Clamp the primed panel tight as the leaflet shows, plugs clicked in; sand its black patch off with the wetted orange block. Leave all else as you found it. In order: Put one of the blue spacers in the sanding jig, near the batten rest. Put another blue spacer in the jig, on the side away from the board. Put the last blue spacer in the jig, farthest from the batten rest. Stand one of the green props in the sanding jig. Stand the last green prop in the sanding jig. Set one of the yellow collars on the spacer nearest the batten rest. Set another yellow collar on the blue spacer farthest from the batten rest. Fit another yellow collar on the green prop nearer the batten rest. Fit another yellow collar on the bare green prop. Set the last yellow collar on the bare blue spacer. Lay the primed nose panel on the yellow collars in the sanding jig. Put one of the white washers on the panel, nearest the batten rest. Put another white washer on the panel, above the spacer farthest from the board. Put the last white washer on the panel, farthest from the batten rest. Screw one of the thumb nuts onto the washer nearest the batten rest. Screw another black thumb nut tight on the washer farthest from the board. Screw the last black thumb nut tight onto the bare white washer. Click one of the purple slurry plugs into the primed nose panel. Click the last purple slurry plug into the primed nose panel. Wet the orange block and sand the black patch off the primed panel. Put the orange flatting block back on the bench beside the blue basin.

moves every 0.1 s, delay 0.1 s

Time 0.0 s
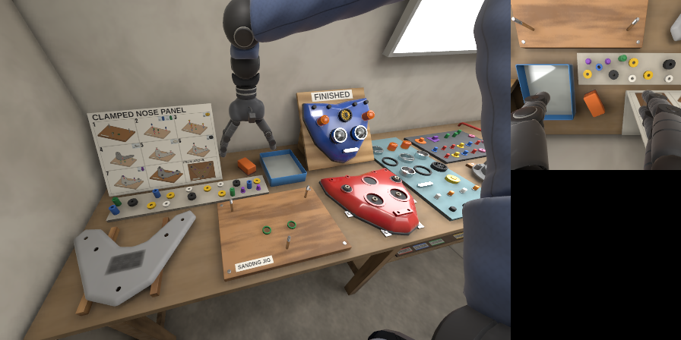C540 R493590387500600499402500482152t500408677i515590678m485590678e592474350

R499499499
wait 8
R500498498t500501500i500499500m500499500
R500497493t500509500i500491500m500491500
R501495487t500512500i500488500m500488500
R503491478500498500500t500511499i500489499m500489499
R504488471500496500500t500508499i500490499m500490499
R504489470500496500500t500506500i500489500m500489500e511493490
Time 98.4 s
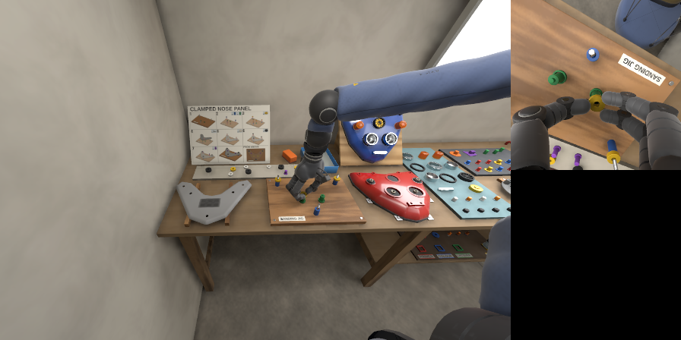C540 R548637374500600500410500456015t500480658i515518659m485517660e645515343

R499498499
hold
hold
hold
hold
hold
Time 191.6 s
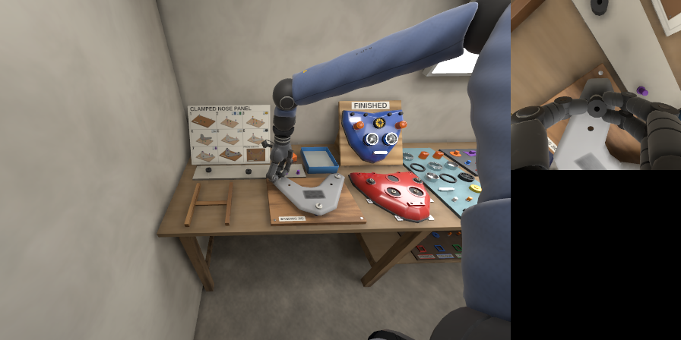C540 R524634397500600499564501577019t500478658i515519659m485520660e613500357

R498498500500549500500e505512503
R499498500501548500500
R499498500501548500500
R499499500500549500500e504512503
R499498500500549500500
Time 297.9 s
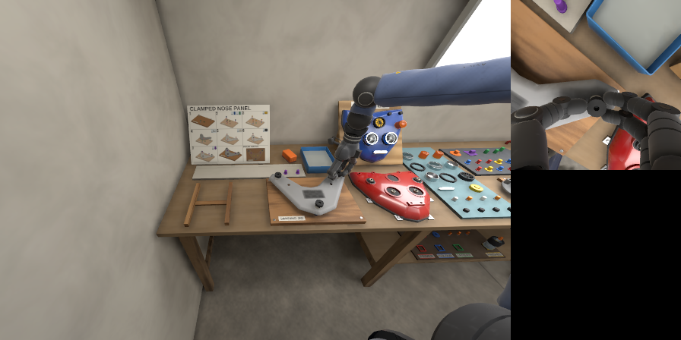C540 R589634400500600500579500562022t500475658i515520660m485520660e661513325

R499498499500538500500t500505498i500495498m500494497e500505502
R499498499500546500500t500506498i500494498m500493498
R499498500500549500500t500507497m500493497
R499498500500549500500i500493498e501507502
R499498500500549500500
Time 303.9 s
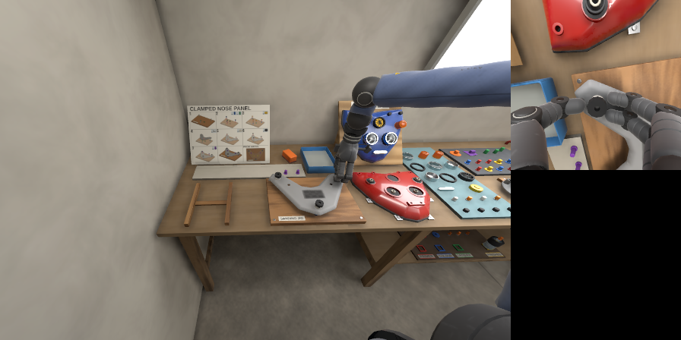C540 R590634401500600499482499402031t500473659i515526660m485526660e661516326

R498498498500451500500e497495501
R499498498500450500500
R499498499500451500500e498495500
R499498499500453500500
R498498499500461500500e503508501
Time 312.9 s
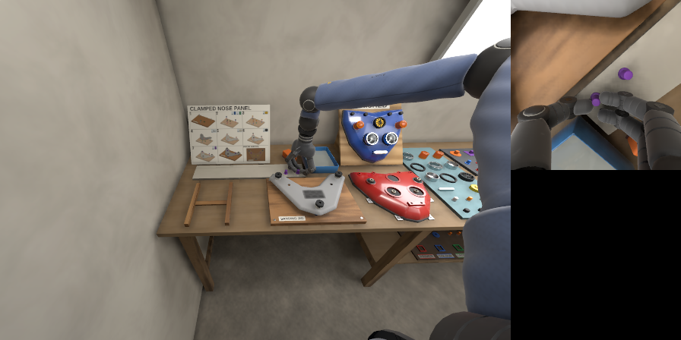C540 R552647421500600500428500569006t500485659i515514660m485513660e630521356

Rt500498499m500495500
Rt500501499i500498499m500501500
Rt500504499i500496499m500500499
Rt500506498i500495498m500499498
hold
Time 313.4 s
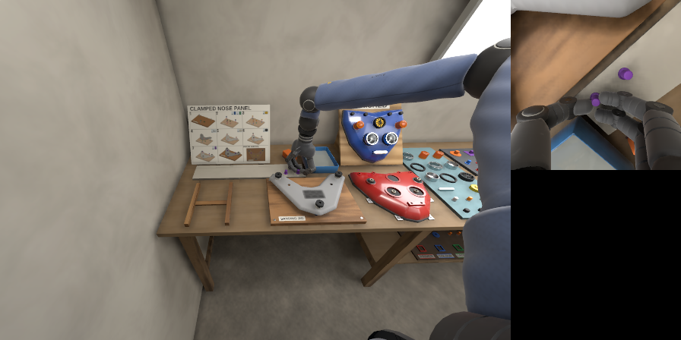C540 R552647421500600500428500569004t500485658i515513660m485509660e630521356

R499497499t500505498i500495498
R499495499
R499492499m500499500
R499488499i500494497
R497483494500498499500
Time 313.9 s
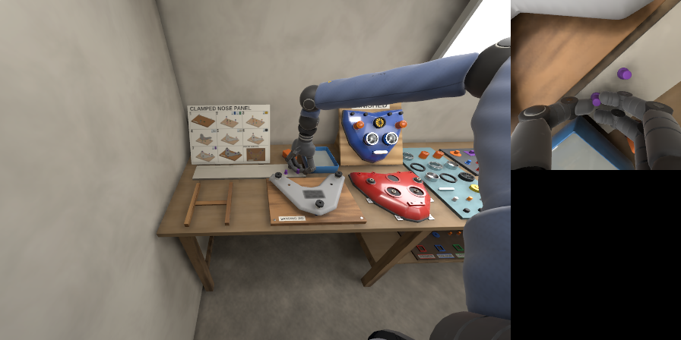C540 R552645421500600500428500569002t500486659i515514661m485508658e630520355

R492479486500493499500
R485475476500483500500e500484494
R481473468500469500500e499480493
R479473464499458500500e498479493
R479476465499454500500e497481494
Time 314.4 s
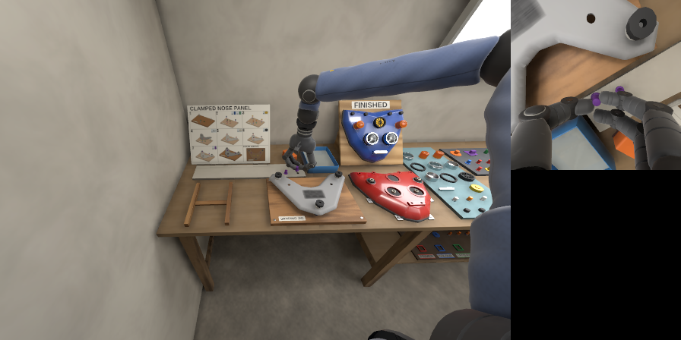C540 R548635414500600500416500554002t500486659i515514661m485507658e631512352

R480478466499455500500e497482494
R481478467499457500500e497483494
R482481470499464500500e496485495
R485484474499475500500
R488489480499485500500
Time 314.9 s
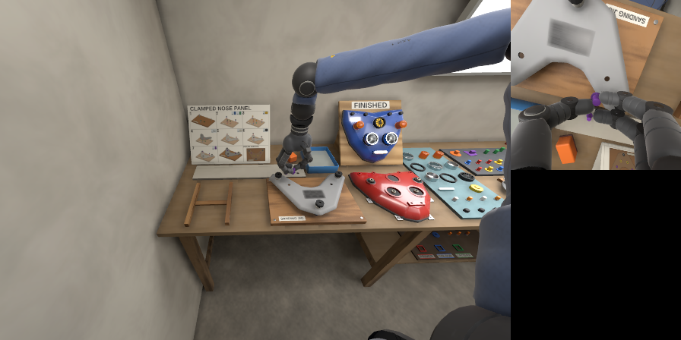C540 R538623395500600500404500471002t500486659i515514661m485507658e629501349

R492494487499493500500
R495498493
R497499496500500500500
hold
hold
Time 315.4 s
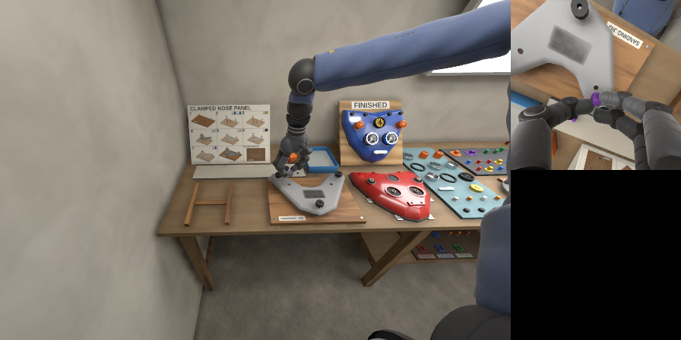C540 R534620389501600500409500458002t500486659i515514661m485507658e628499348

hold
hold
R499502499
R499507499
R500514499
R500518500
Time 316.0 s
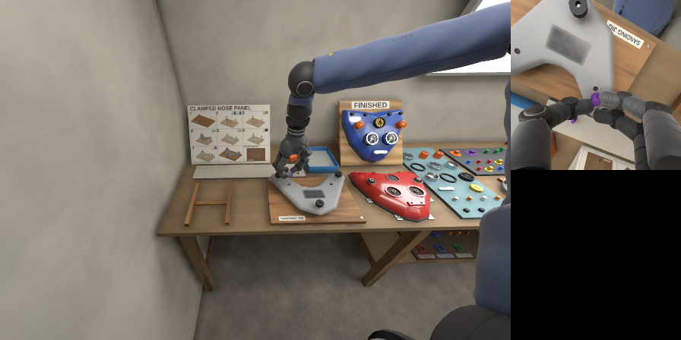C540 R534622389501600499409500458002t500486659i515514661m485507658e628500349

R499517500e499510506
R499514499e500507504
R500509498
R500505498
R499501499
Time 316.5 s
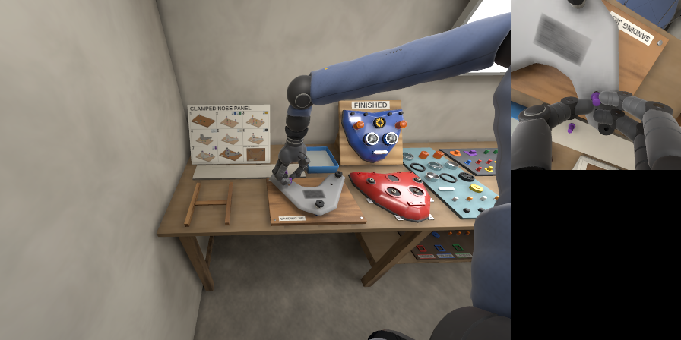C540 R534631389501600499409500458002t500486659i515514661m485507658e627504351

hold
hold
R499498499500499500500
hold
hold
R499500499t500505497i500493497m500499500
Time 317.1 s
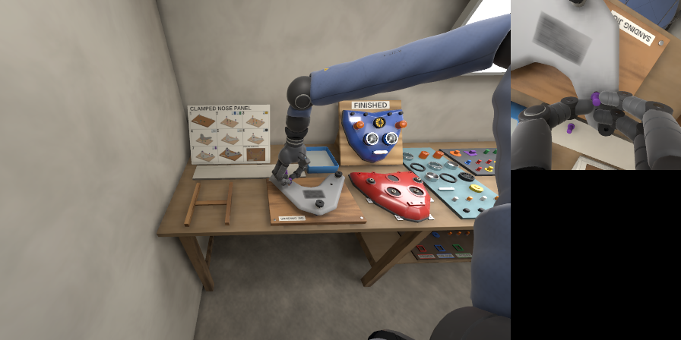C540 R534631389500600499410500457002t500486659i515514661m485507658e627505351

R499502499t500507496i500492496m500498499
R499503498i500491496
R499503498m500498499
R499503499
R499503499
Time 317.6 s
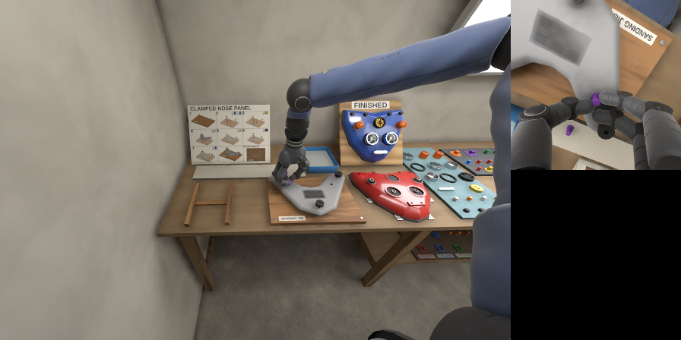C540 R534633389500600499410500457001t500486659i515514661m485505657e627506352

R500504499
R500505499
R499506499
R499506499
R499506499
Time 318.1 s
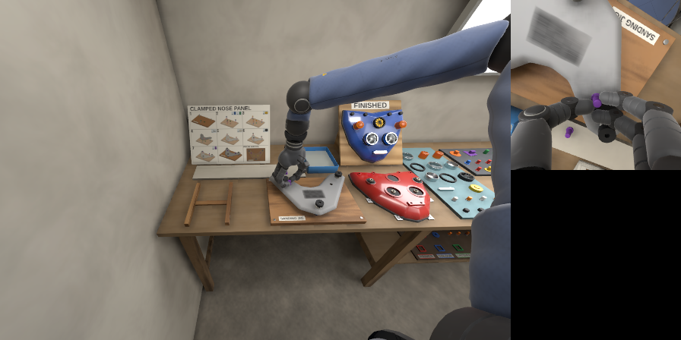C540 R534634389500600499410500457001t500486658i515514660m485504657e627507353

R499507499
R499508499
R499506499
R499506499
hold
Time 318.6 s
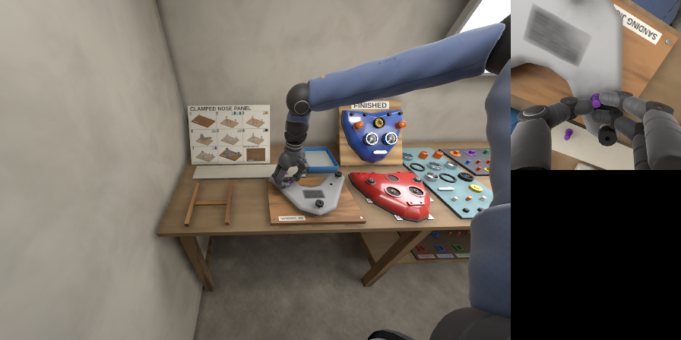C540 R534636389500600499410500457001t500486658i515514659m485504657e627508353

hold
R499504499i500492498m500501500
R499502499t500506498i500493499m500501501
R499500499m500502501
R499498499t500505498
R499497499i500494498
Rt500505498
hold
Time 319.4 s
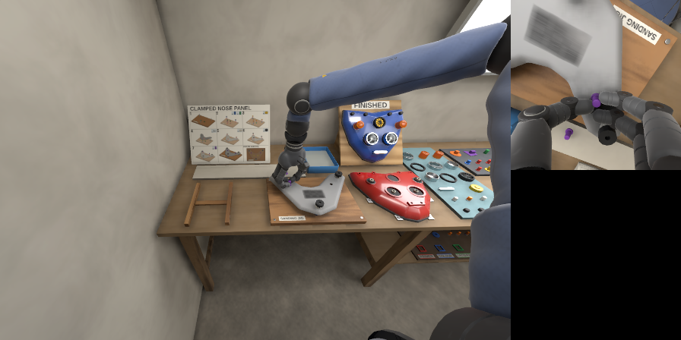C540 R534635389500600499410500457001t500486658i515514660m485506658e627508353

hold
R499497499m500501501
R499496499
hold
Rt500504497
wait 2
Rt500502499i500497499
R499498498t500501500i500499500
Rt500498500i500502500m500502500
Rt500497500i500503500m500503500
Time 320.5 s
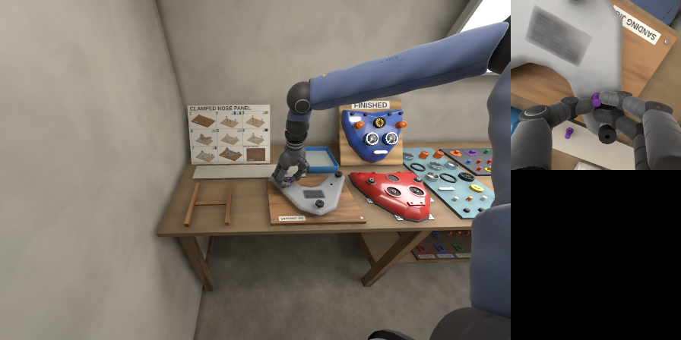C540 R534635389500600499410500457002t500486659i515514661m485507659e627507352

R499498499t500496499i500504499m500505500
R499497499t500492500i500507500m500511501
R500495499t500494499i500504499m500510501e501497498
R500492500t500497499
R499486504500501500500
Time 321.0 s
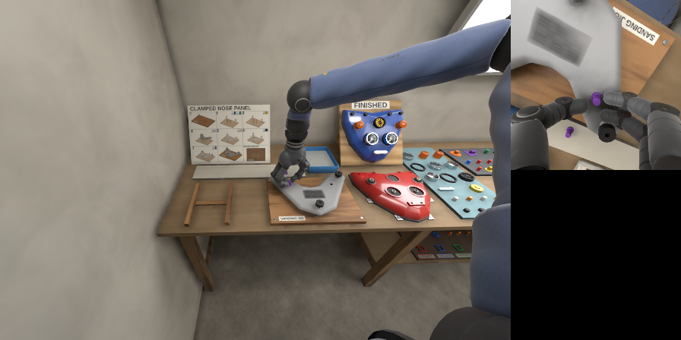C540 R534633389500600499410500457019t500478659i515521661m485518660e627506352

R499482510m500502500
R500485523500501500500
R501491536500502500500e490498506
R502497543500502500500
R501501543501502500500
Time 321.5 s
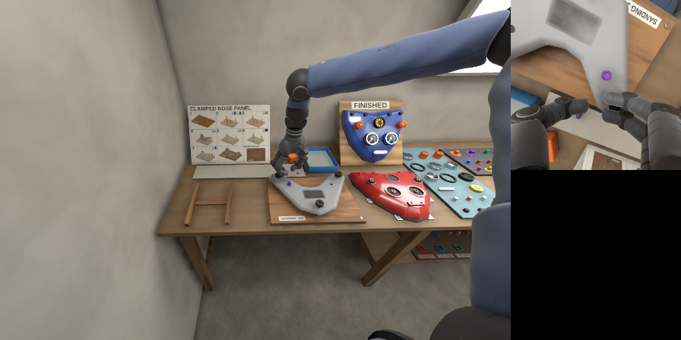C540 R535628401500600499409499459020t500478658i515521660m485521660e625504352

R501505539501503500500
R501507533e485506511
R500508525501501499500e486506510
R500509517501501499500e491509509
R500508509e496509506
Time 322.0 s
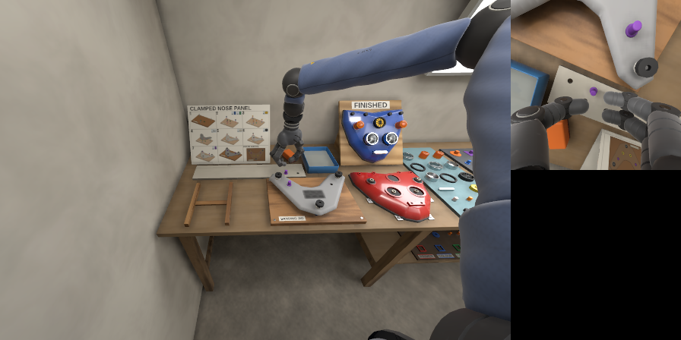C540 R535631419500600498407499462020t500478658i515521660m485521660e617506358

R500506504e499506503
hold
hold
hold
hold
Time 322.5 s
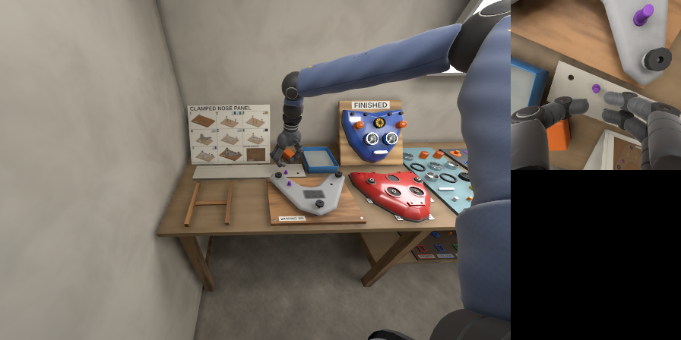C540 R535634422500600499407500463020t500478658i515521660m485521660e616508359

R499499499
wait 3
R499503498500501500500
R500508497500502500500
R500515497500503500500
R500520498501504500500
